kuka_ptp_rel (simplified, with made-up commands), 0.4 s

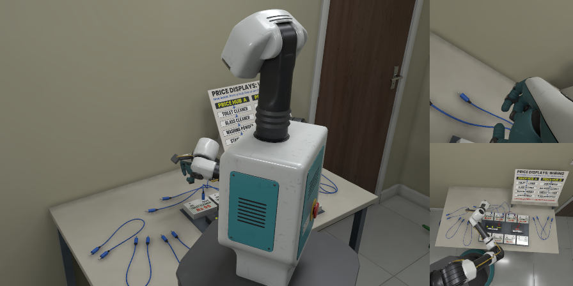R joints -4 38 108 2 -70 54, 439 -470 129, 14 -9 -99, 76 -63 16, 10, tips 17 29 106, 18 65 107, 7 43 74, -10 40 66, -22 39 59. Torso joints 430. Base. Camera -216 695 899, 38 -82 -42, -90 -43 2

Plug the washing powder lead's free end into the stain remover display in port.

PTP_REL {A1 2.99, A2 -3.09, A3 -3.01, A4 5.84, A5 5.03, A6 7.15}
GRIP(9.9)
